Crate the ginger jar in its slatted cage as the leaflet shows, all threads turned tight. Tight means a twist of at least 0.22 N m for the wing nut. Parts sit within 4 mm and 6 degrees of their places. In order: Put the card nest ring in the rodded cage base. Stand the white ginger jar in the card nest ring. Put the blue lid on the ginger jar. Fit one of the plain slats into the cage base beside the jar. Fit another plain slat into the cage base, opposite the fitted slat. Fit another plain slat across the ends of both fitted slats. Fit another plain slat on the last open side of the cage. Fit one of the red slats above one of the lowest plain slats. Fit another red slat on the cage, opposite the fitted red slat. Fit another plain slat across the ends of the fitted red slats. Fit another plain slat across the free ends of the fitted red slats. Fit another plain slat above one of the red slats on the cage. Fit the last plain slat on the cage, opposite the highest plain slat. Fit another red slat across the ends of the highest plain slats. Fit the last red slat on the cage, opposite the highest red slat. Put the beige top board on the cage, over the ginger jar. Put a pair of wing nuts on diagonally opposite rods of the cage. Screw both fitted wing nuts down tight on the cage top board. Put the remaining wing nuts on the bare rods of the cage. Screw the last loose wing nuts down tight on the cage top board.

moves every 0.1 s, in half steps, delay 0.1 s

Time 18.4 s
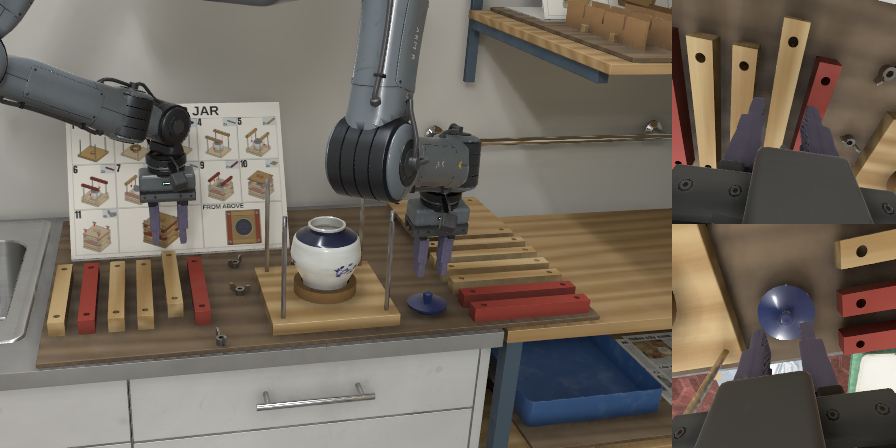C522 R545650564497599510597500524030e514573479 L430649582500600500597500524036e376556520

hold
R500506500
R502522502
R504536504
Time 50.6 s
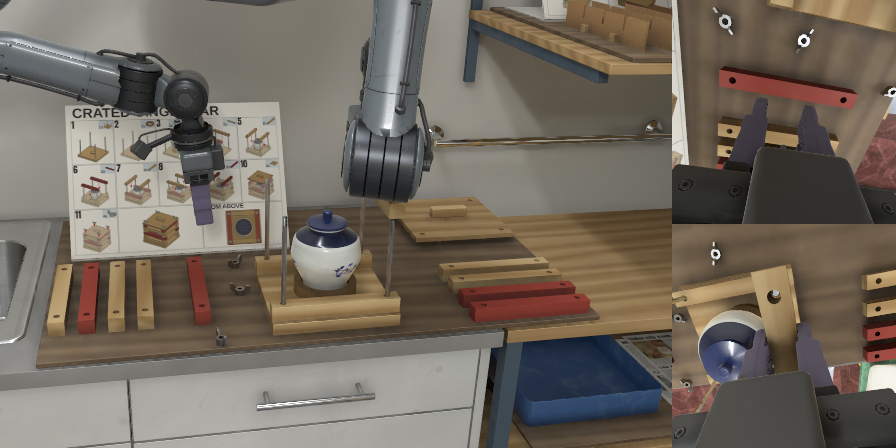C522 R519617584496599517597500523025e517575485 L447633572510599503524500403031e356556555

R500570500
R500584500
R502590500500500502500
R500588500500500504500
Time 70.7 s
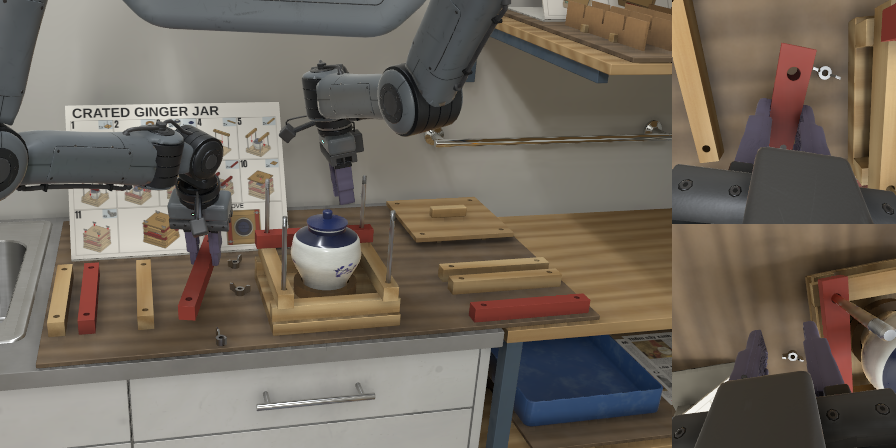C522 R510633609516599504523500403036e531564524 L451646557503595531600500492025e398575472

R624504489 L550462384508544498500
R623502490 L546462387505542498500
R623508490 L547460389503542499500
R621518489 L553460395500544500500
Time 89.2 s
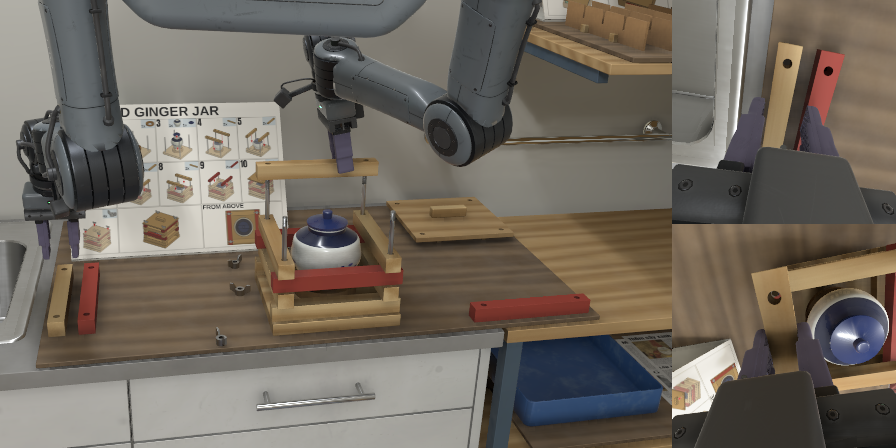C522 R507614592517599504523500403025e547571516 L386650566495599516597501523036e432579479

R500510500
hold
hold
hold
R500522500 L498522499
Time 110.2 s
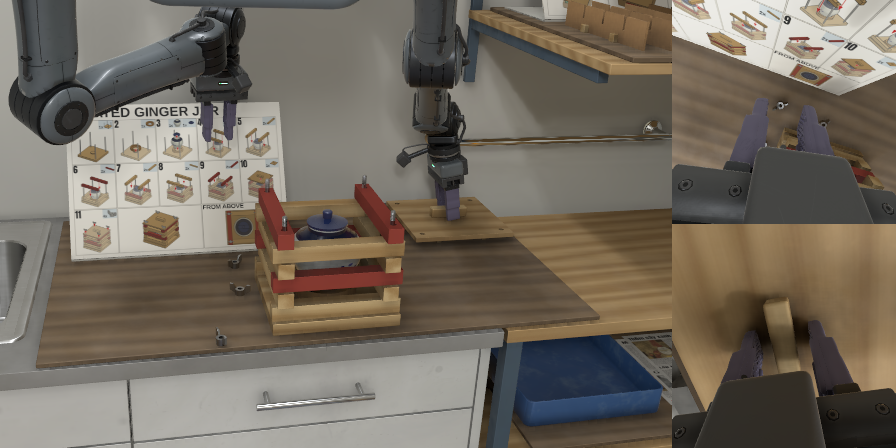C522 R567661662517598504523500403045e541562583 L447609614493598516592500539030e400576537

hold
R499498502500498500465
hold
R500494500 L500502497
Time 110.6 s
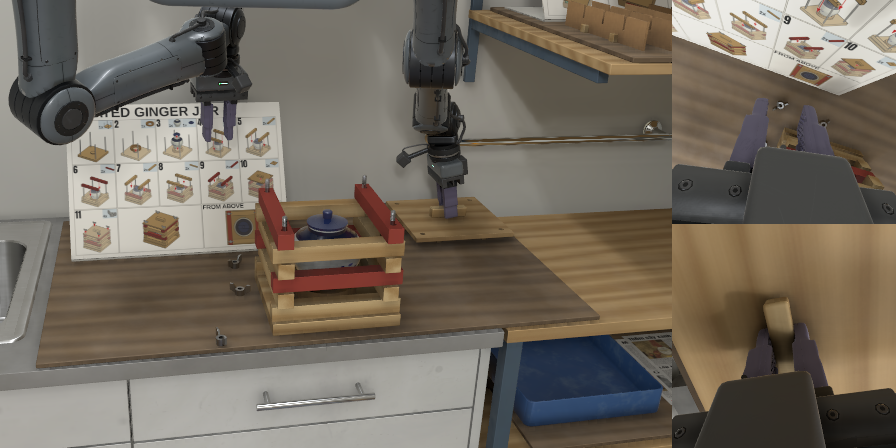C522 R567661662517598505524500403020e541562583 L448609614493598516592500539030e400576537

R498472499 L491512483
R495446494 L482524464
R481430478 L471540443
R468420466498502499500 L463550426
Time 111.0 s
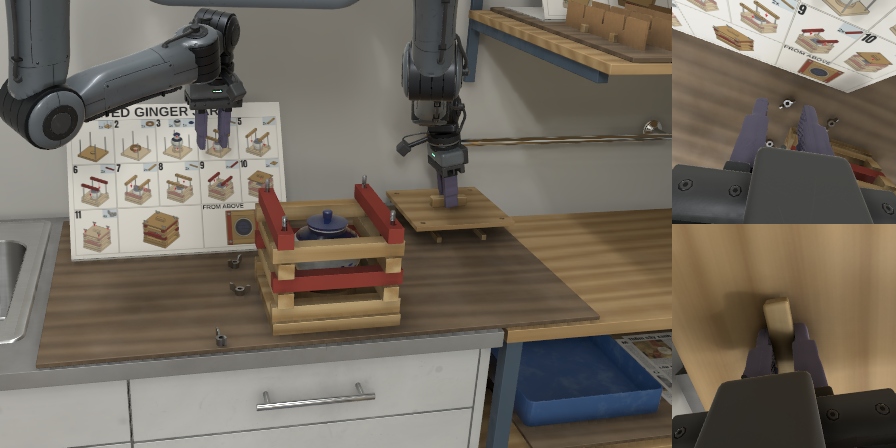C522 R566653661517598505524501403020e541566578 L445613609493598516592500539030e397576532

R463418459 L458556417
R463420459 L459556418
R466420459 L461554420
R465420460 L463550426
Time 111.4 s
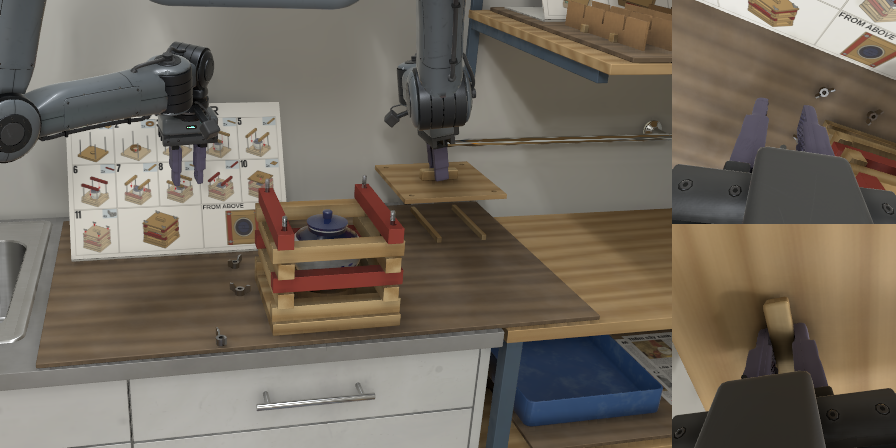C522 R558635652517598504524500403020e543573563 L436625591493599516592500539030e388576514

R465420460499500502500 L470538444
R463420459 L481526463
R460426454 L490514480
R456436449e539496472
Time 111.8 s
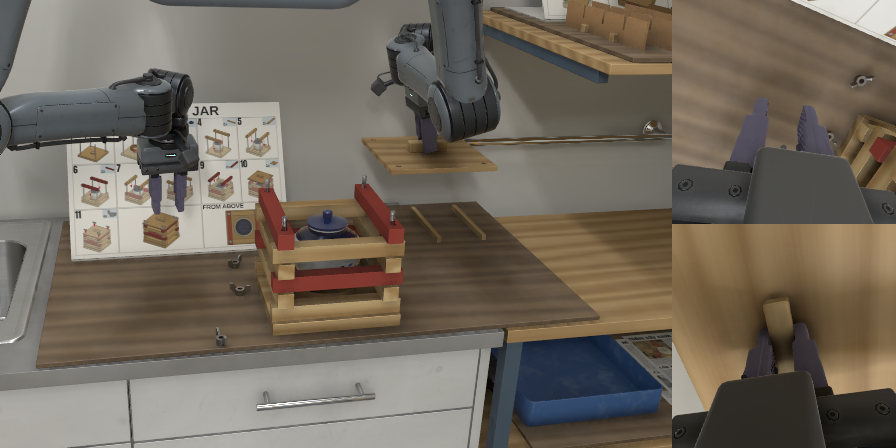C522 R549617642516599504524500403020e551574554 L430633579493599516592500539030e384573499

R448458440
R440478434
R438492430
R438498430
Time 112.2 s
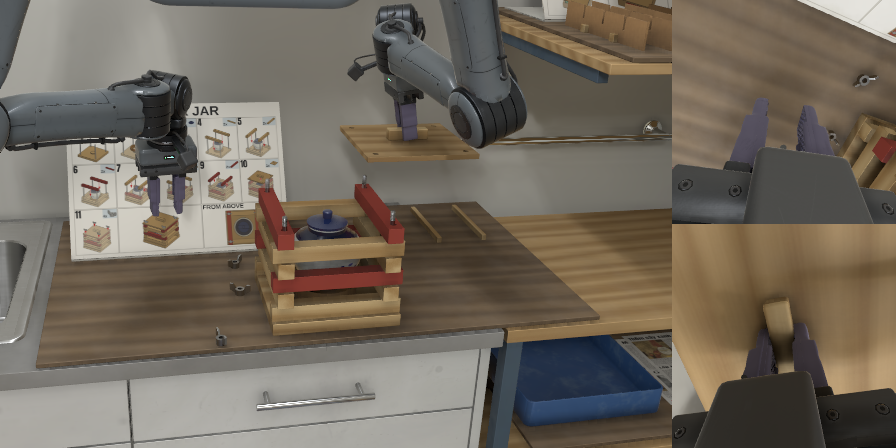C522 R536609628516599504524500403020e559574547 L430633579493598516592500539030e383572498

R436500429
R436500429
R436500429
R436502429
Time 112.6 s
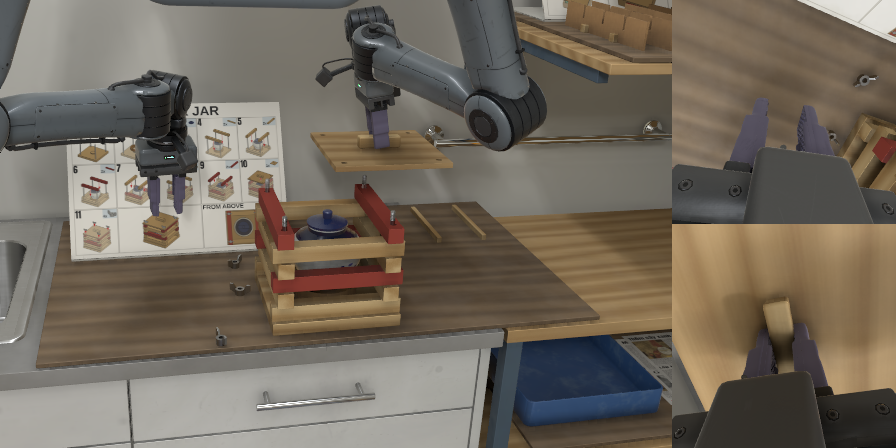C522 R522609612517599504524500403020e565572541 L430633579493598516592500539030e383572498

R436504429
R436504429
R436504429
R438504433
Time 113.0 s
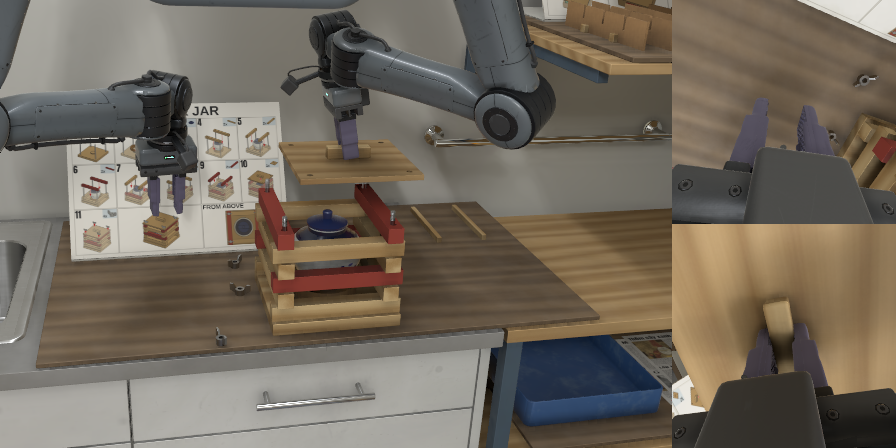C522 R508610596517599504524500403020e568571540 L430633579493598516592500539030e383572498

R448504443
R460502457
R477502477
hold
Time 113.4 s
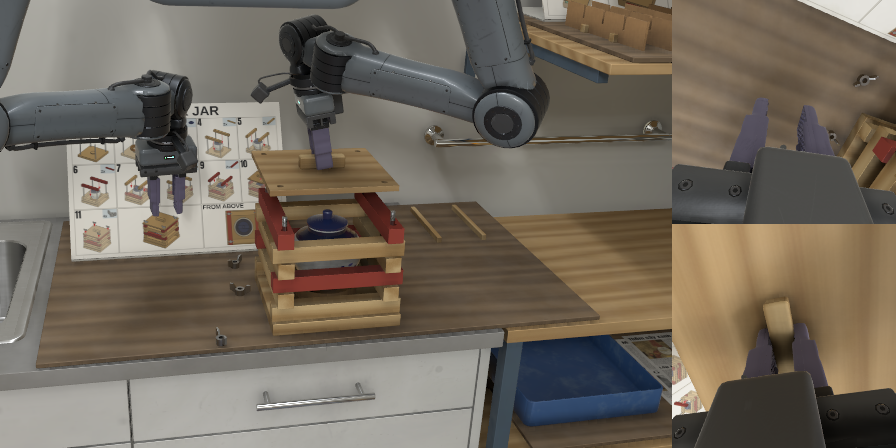C522 R497611584517599504524500403020e567571542 L430633579493598516592500539030e383572498

hold
hold
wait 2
L501500498
R501498498
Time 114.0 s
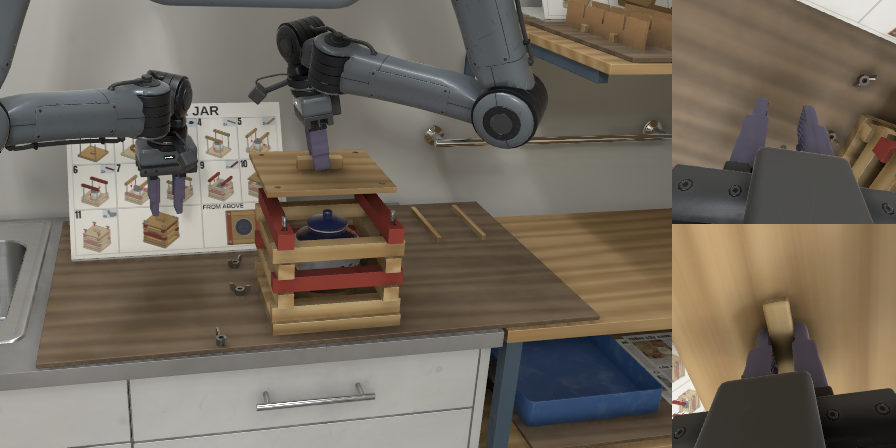C522 R497611584516599504524500403020e566572542 L430633579493598516592500539030e383572498

hold
hold
hold
R507500478
R512502454
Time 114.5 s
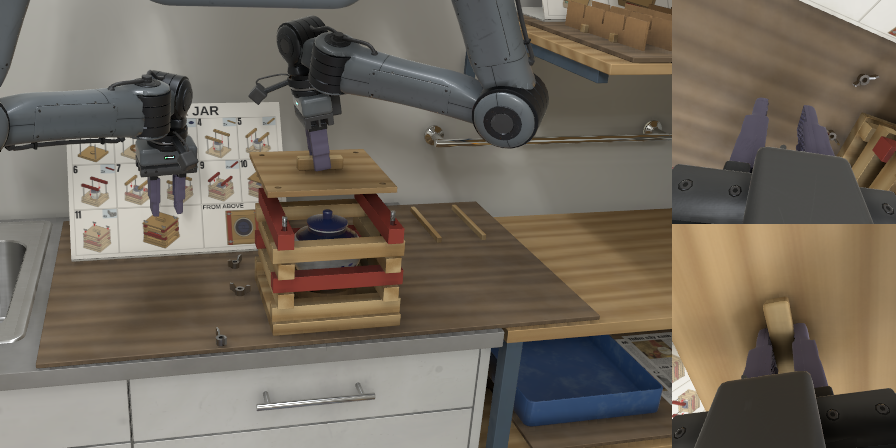C522 R497611583516599504524500403020e567571542 L430633579493598516592500539030e383572498

R515504441
R514506443
R511508453 L500500500
R509510469
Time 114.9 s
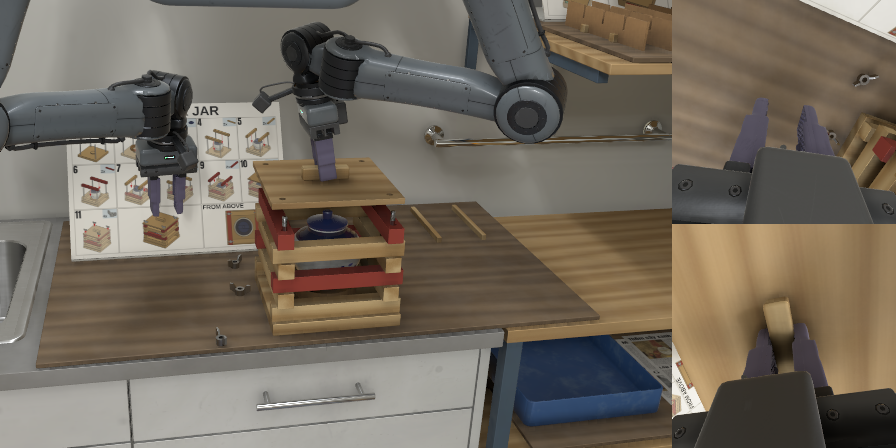C522 R500612572516599504524500403020e574568539 L430633579493598516592500539030e383572498

R504514485
R501514496
R500508500
hold
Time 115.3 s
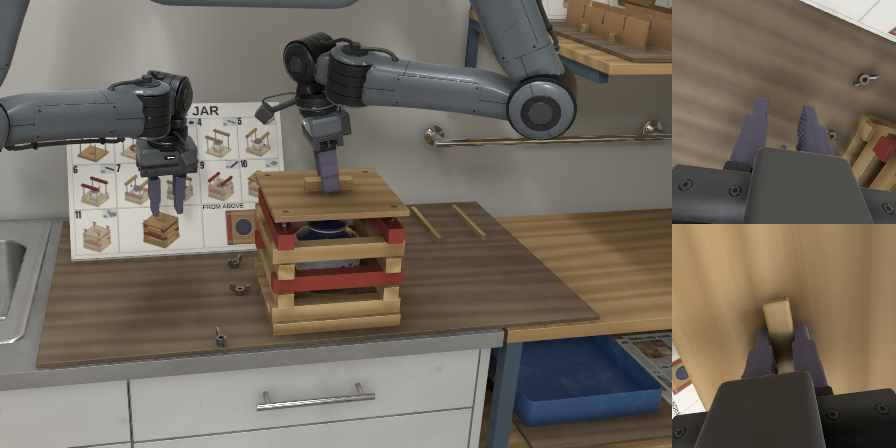C522 R501615568517599504524500403020e577567537 L430633579493598516592500539030e383572498

hold
R499506502
R499516502
R500518500
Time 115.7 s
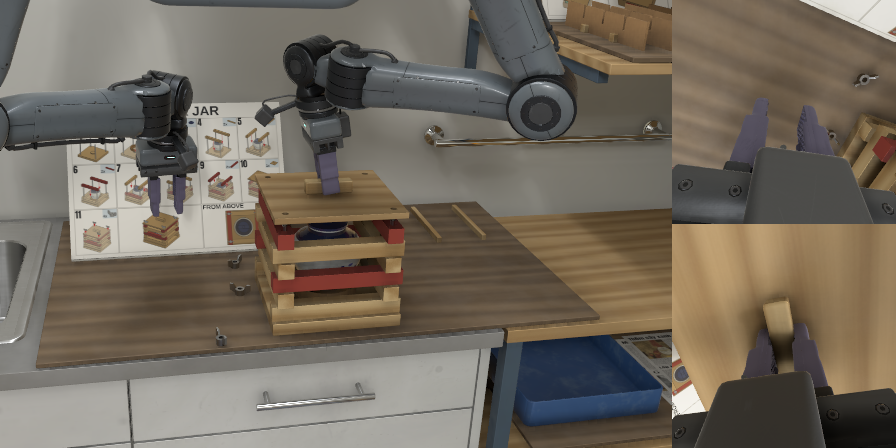C522 R501616568516599504524500403020e577567537 L430633579493598516592500539030e383572498

R500516500
R500508500
hold
hold
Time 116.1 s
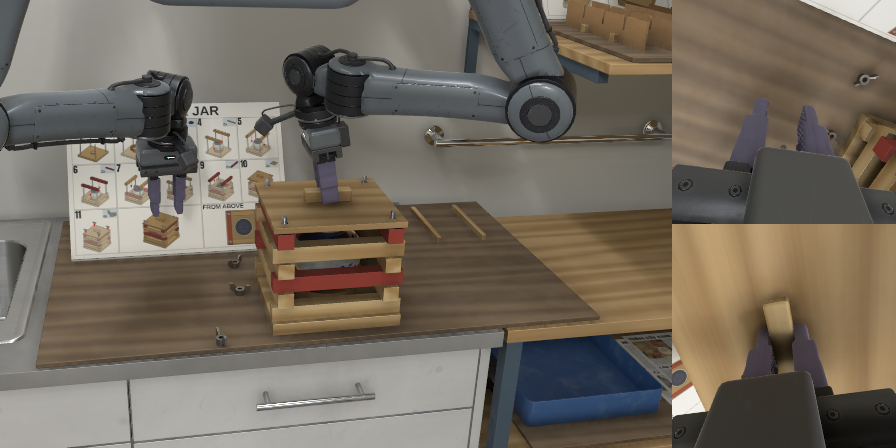C522 R501620568516599504523500403020e576567536 L430633579493598516592500539030e383572498

R500500500500500500516
hold
hold
hold
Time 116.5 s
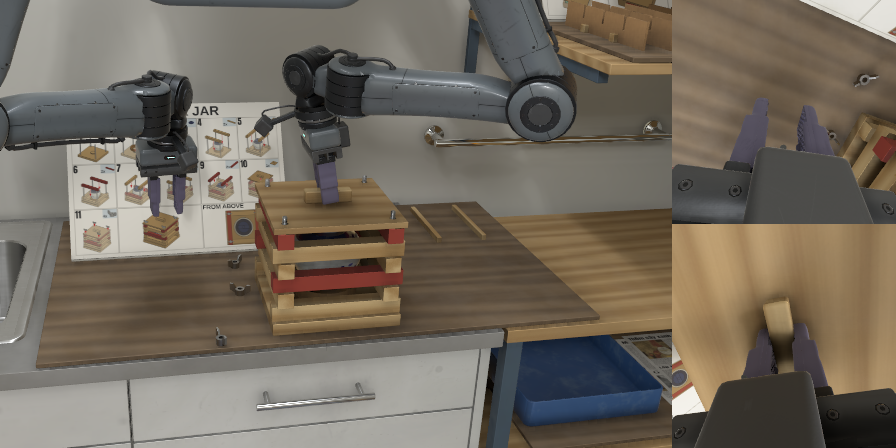C522 R501620568517599504524500403027e576567536 L430633579493598516592500539030e383572498

hold
hold
R501484498 L504504498500508500500
R500454500 L514510495500524500500
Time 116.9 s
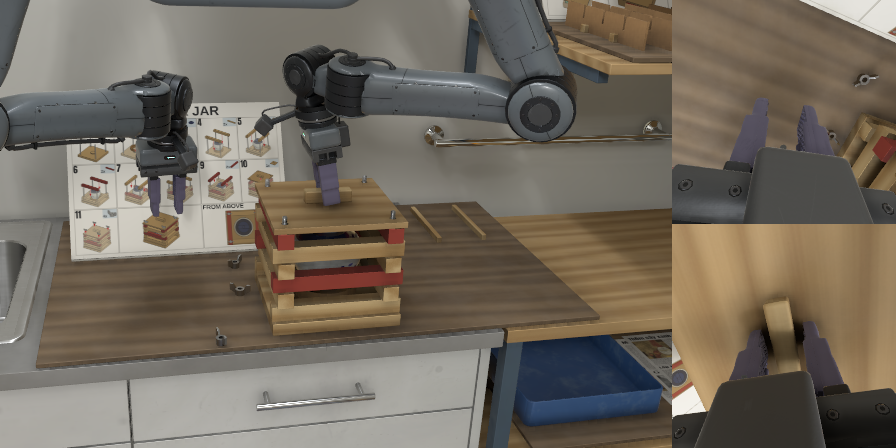C522 R501619568517599504523500403036e576567536 L430633579493598516592500539030e383572498

R498450506500492500494 L523518493502542501500
R492474517500478500500 L530524490503558502500
R487496527498460499500 L534528488503566502500
R482500539498444499500 L538528486503570502500
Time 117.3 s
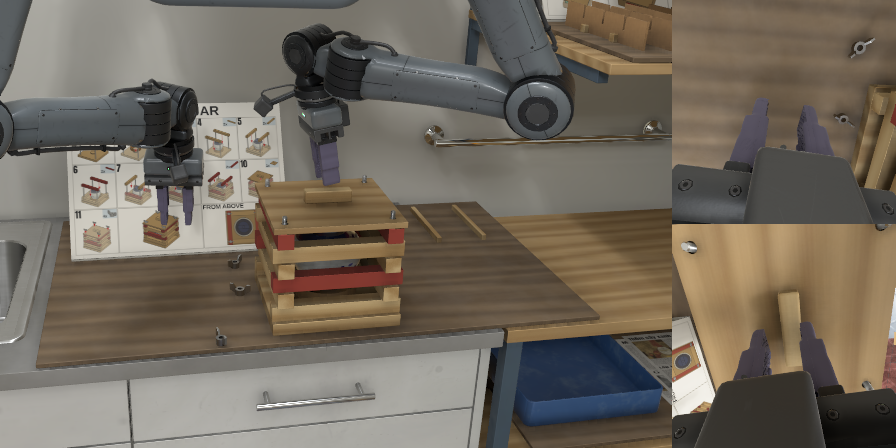C522 R500612570516599506535500406030e576567539 L436638577498598519600501503030e386572494

R480500545499434502500 L538528486502570504500
R476500547499430502500 L537530485502570504500
R476500547499430502500 L538530486502570501500
R476500547499430502500 L538528486502570501500
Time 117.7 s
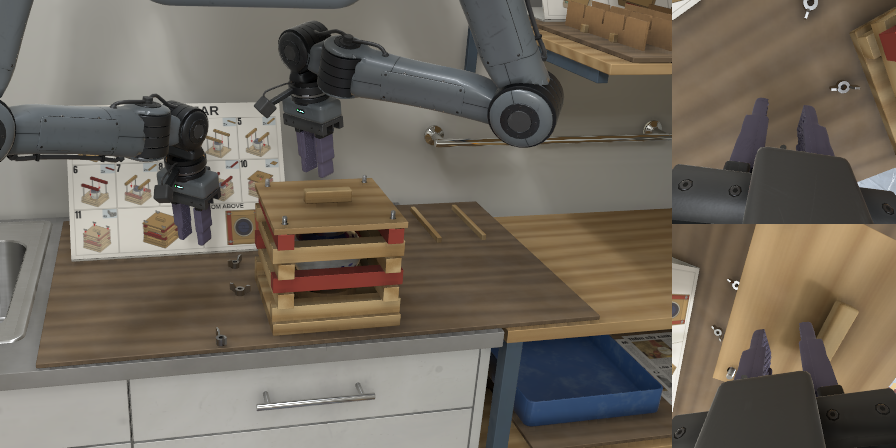C522 R496612579512599511572499430030e571570538 L443644574504598519590504457030e387572493

R478500546499430502500 L538528484503572502500
R476500547500430500500 L535528487502570504500
R476500547500430500500 L537528485500568503500
R478500546499430502500 L537528485502568501500
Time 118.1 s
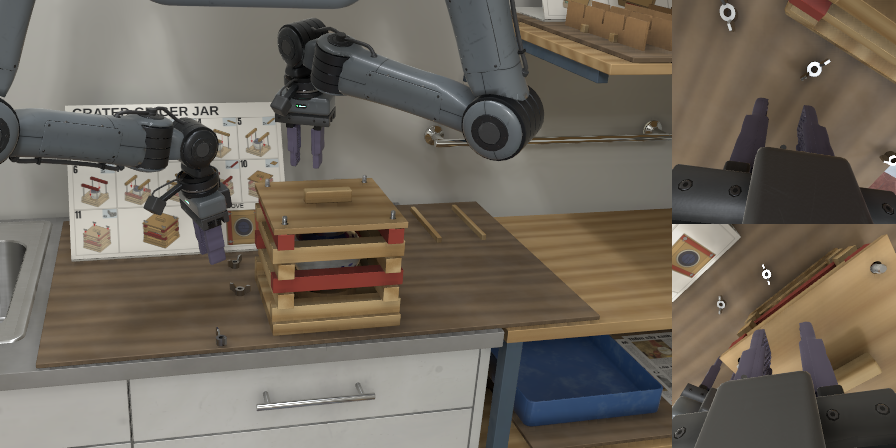C522 R490612591503599514599499484030e562574533 L452651571513598515548507413030e387573497

R478502541499430502500 L529526485502560501500
R480506540500430500500 L522518491500544503500
R483512535501430498500 L514510495500526500500
R487520527501430498500 L507504498500512500500
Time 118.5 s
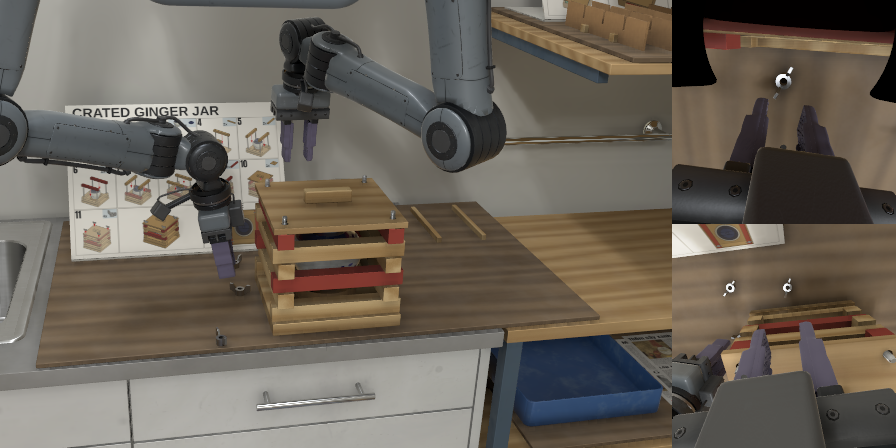C522 R485613600495599512593500537030e548577527 L458656568516598510510509401030e387575504

R488530519498430499500
R490538513498430499500
R494542508500430500500
R496546505500430497500
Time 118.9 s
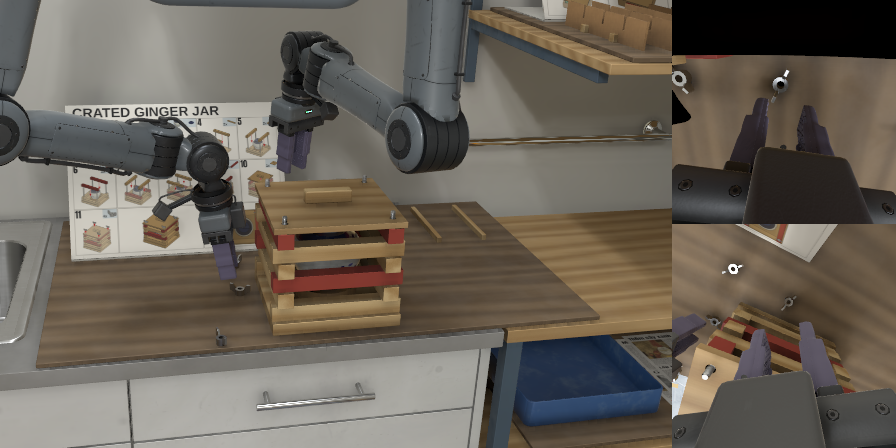C522 R483620604490599507560500580030e534578523 L459656568517598510507509401030e387575505

R498548503500430497500
R499548504497430498500
R499548502495432496500
R498548503495432496500
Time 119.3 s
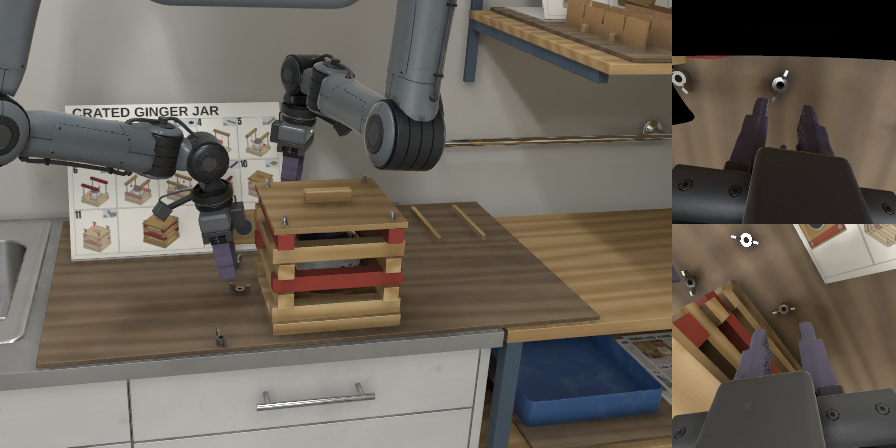C522 R482631605490599499510502599030e527578523 L459656568517598510507509401030e387575505

R500550503494432495500
R500548503494432495500
R502548504492432494500
R503548502492432494500
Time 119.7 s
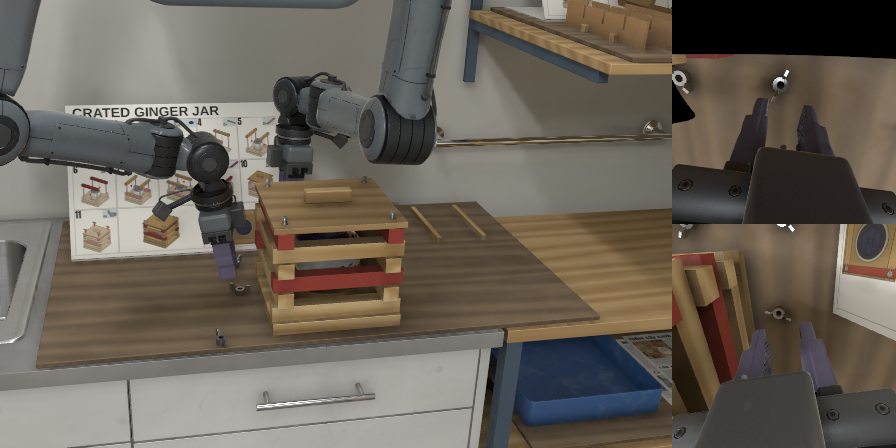C522 R482641605495600492464506593030e525578531 L459656568517598510507509401030e387575505

R502546504492432494500
R502546504492434494500
R502540504494444495500
R503528502495458496500
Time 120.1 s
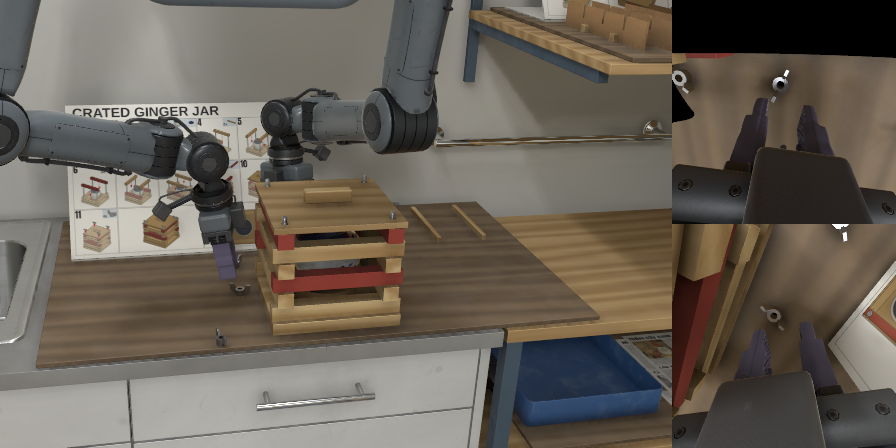C522 R483653606508599485419515557030e526578543 L459656568517598510507509401030e387575505

R502518501497474498500
R499508502498490499500
hold
hold
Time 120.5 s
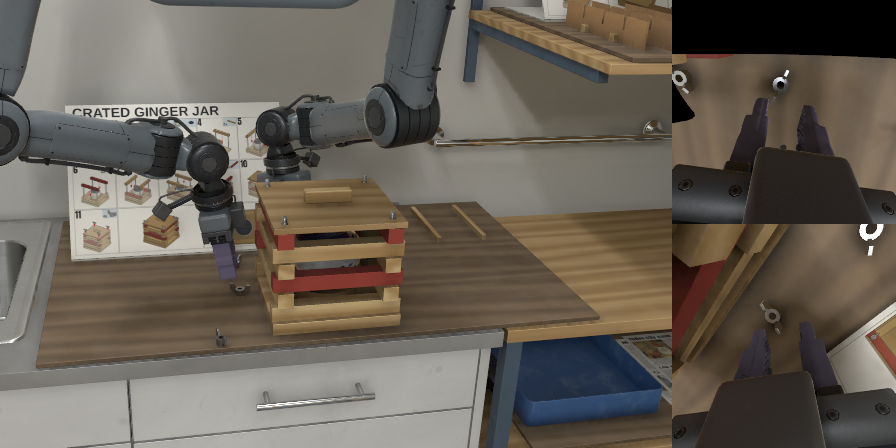C522 R483656607512598485411518543030e527577550 L459656568517598510507509401030e387575505

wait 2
R507512490499498502500 L509514504500496500500
R513526483499496502500 L517528511500492500500
R515534481500496500500 L520534510
R511534486 L514536508500496500500
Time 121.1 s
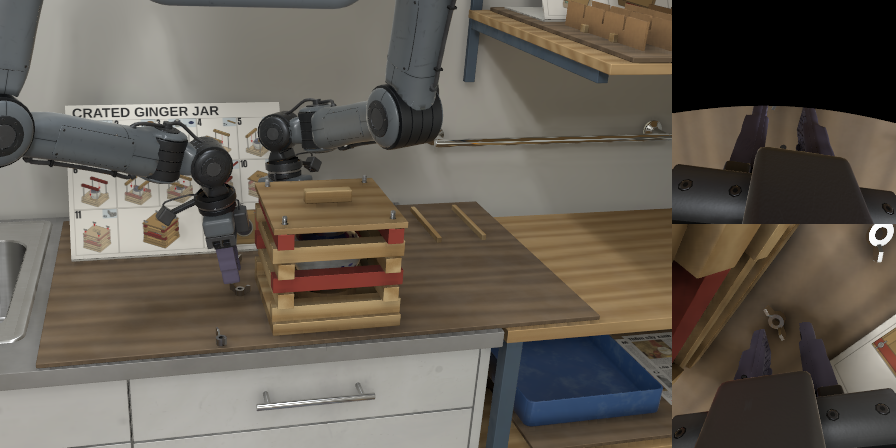C522 R484659604512598484411517542030e529577549 L461659569516598510510509401030e389575507

R506532492500498500500 L510532507
R504528495500498500470 L505526504500500500470
R501514498 L502514501
L500504500
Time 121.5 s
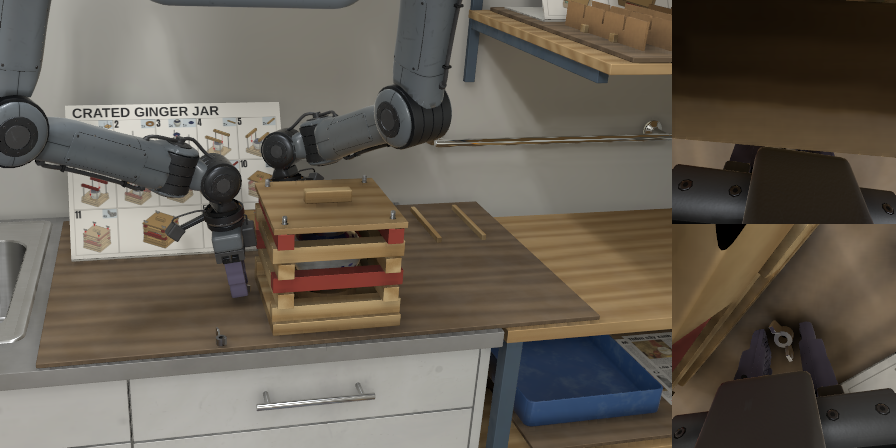C522 R486666602512598485410518540030e532577551 L463666570516598510511508401030e392577511

hold
hold
R500502500
R499498502 L498498499
R491478511500502500500 L488478493
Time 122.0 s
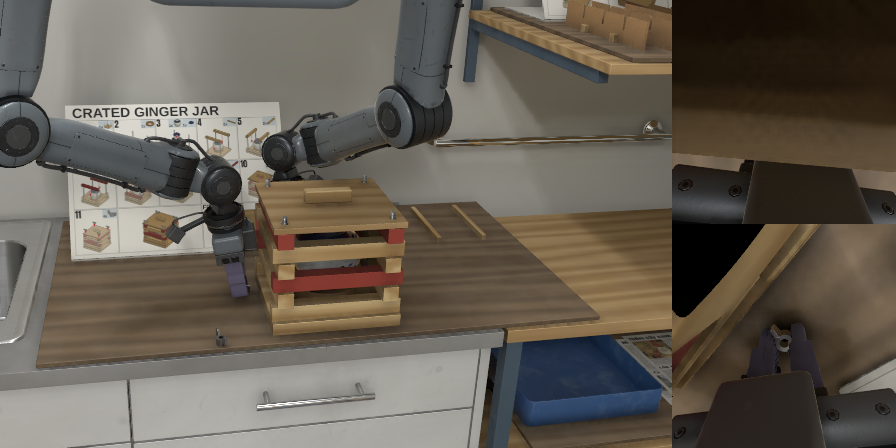C522 R486667602512598485410517540015e532577551 L463667570516598510511508401015e392577511

R483454525502508501500 L480450487500494500500
R488442541505530506500 L484416485498474499500
R504440554510552510500 L497392488495452496500
R516444555511564511500 L506380492494440498500
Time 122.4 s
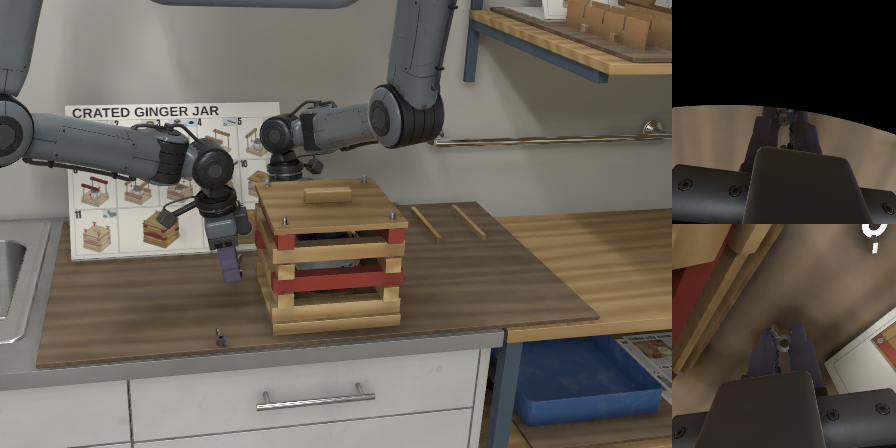C522 R483658608508599486414514550015e529577549 L460656568516598511520508402015e388575504

R518446549511568511500 L508376493494436498500
R524446531511568509500 L509376492492434497500
R530446510508568506500 L515384487492434497500
R535446487505568504500 L540410470495432496500
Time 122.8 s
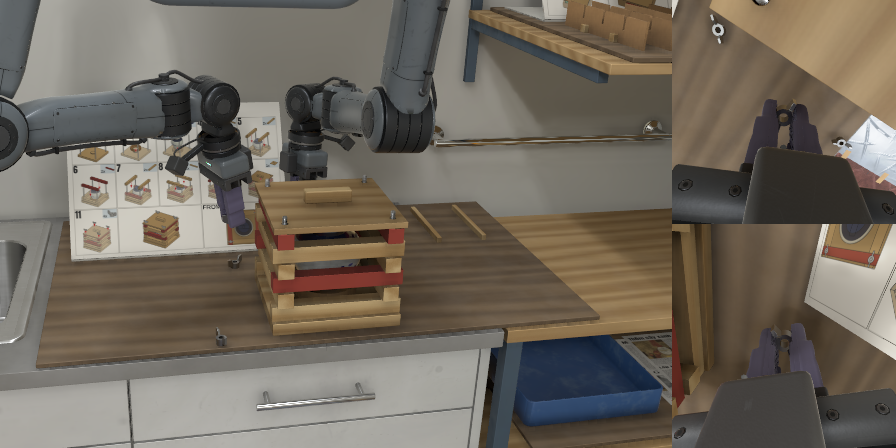C522 R487647618495600492444504583015e525578542 L461632567513598514558504418015e390574495

R540444470502570501500 L561440453497430498500
R545444461500570500500 L574472436497432500500
R547446458498568499500 L583492428497438500500
R547446458498570499500e519494439 L569502439500452500500
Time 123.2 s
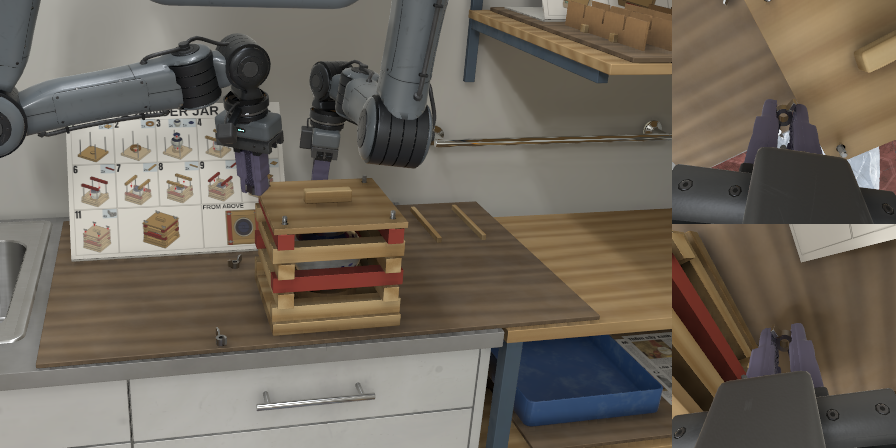C522 R497633613490600501501500600015e524578526 L473614557506598517593500464015e386575518

R546446460498570499500 L550502458500466500500
R543446460500566500500 L525500477498482499500
R542450462500562500500
R532462469498550499500
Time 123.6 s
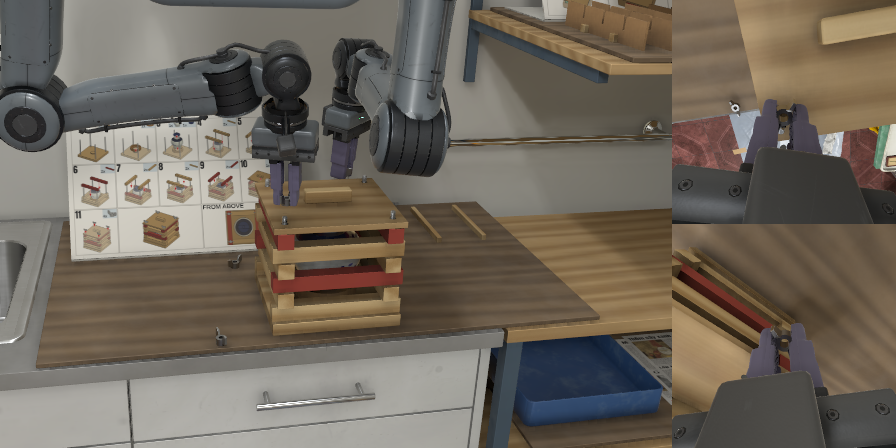C522 R507620604492600505552500585015e528576512 L485614547502598518600500490015e395576530

R523472480498536499500
R513486490500518500500 L502500501
hold
hold
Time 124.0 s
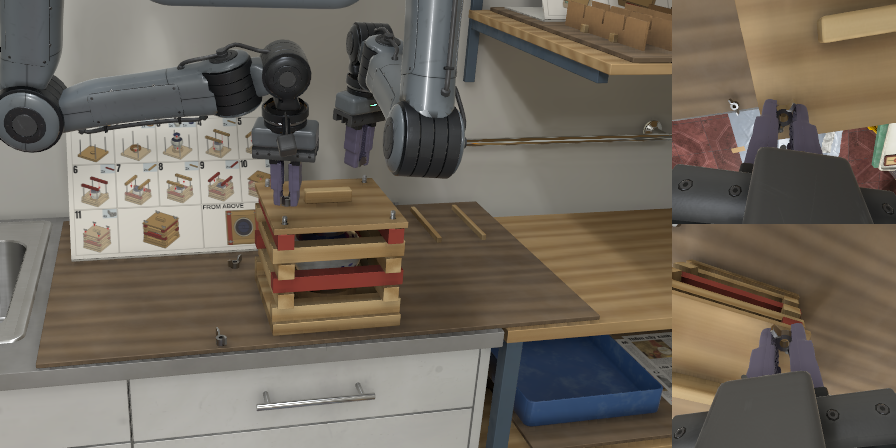C522 R513614598494600507575500567015e531575507 L484614547502598517600500490015e395576529

R499500502
R501500498 L500500497
R511504489 L499504484
R519506479 L499506472
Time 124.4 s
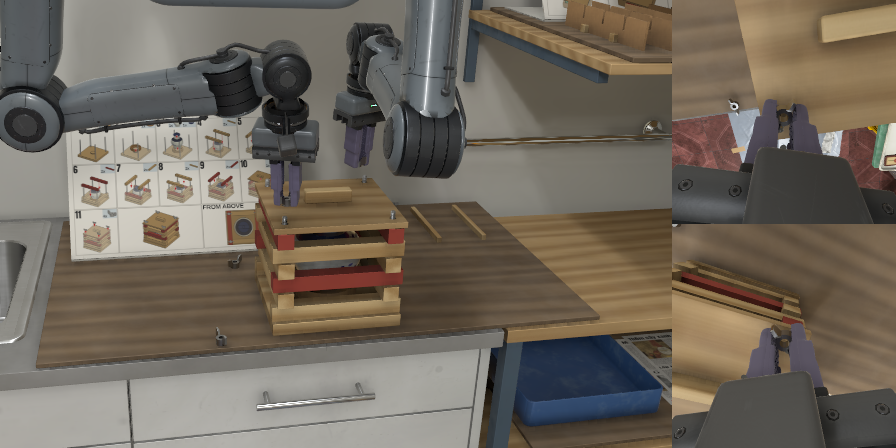C522 R513614598494600507574500567015e531575507 L484614547502598517600500490015e395576529

R516510479 L499510472
R511514489 L499512482
R505516496 L499514492
R501514498 L500514497
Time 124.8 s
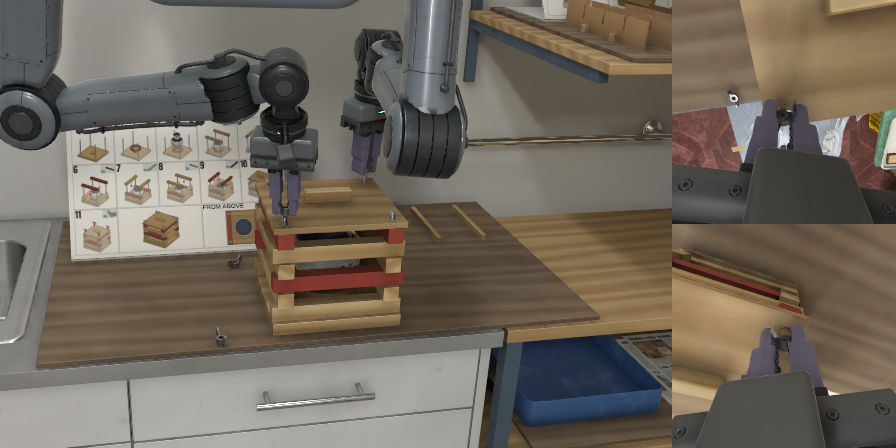C522 R516616595494600507574500567015e531573502 L484616541502598518600500490015e394576531

R500514500 L500516500
R499512502 L500514500
R499506502
hold
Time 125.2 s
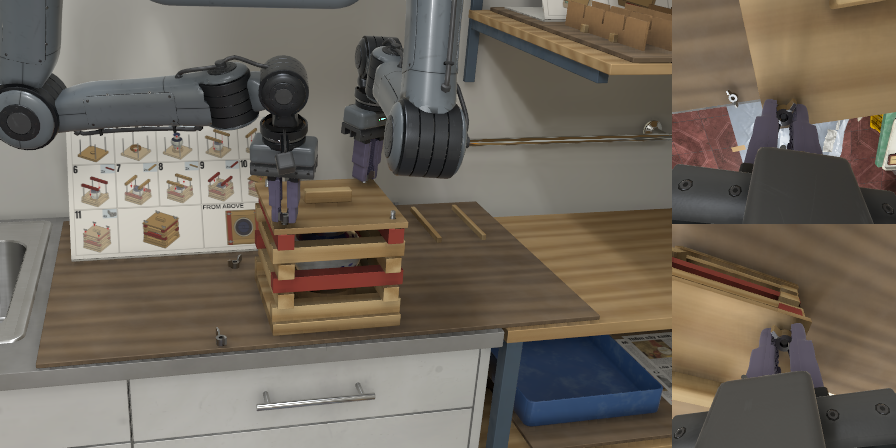C522 R516619594494600507574500567015e531573501 L484619541501598517600500490015e394576530

hold
R499506502500500500529 L502506501500500500529
hold
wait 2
L499502502
